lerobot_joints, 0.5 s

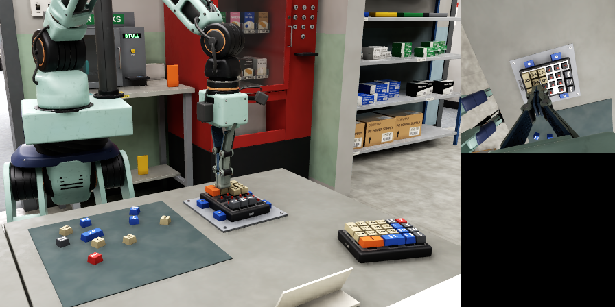R joints -19 40 16 95 -14 47 -58, 489 264 57, 0 0 -100, 99 14 0, 0. Torso joints 371. Camera 1341 -91 385, -88 38 -28, 40 92 0
{"j1.pos": -18.7, "j2.pos": 39.9, "j3.pos": 15.6, "j4.pos": 94.6, "j5.pos": -13.7, "j6.pos": 47.4, "j7.pos": -58.1, "grip.pos": 0, "t1.pos": 371.4}

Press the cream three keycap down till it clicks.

{"j1.pos": -16.7, "j2.pos": 38.6, "j3.pos": 16.7, "j4.pos": 94.8, "j5.pos": -13.9, "j6.pos": 48.8, "j7.pos": -61.9, "grip.pos": 16, "t1.pos": 371.5}
